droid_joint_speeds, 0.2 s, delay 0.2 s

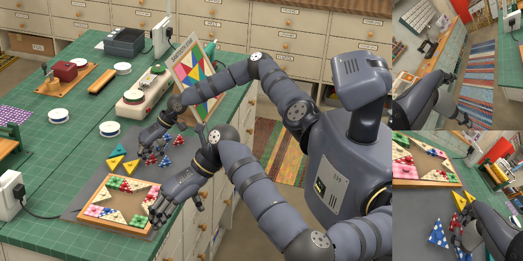R joints 52 98 -79 87 112 -28 -24, 426 -612 879, 0 0 -100, 100 2 0, 4, tips 17 32 106, 18 59 108, 7 43 74, -10 40 66, -21 39 59. L joints 106 17 -78 97 70 -98 76, 537 -7 1171, 0 0 -100, -100 0 0, 96, tips 15 12 123, 21 -106 124, 4 -106 125, -13 -107 122, -28 -104 102. Torso joints 692. Camera 851 926 2064, -30 -78 -56, -94 35 1

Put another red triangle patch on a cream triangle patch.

[0.01, 0.01, 0.02, 0.01, -0.01, -0.03, 0.01, 1.00, 0.002, 0.012, -0.003, 0.006, -0.015, -0.004, 0.000, 0.000, -0.013, 0.000, -0.001, -0.013, 0.000, 0.000, 0.000, 0.00, 0.00, 0.00, 0.00, 0.00, 0.00, 0.00, 0.00, 0.000, 0.000, 0.000, 0.000, 0.000, 0.000, 0.000, 0.000, 0.000, 0.000, 0.000, 0.000, 0.000, 0.000, 0.000, 0.000]
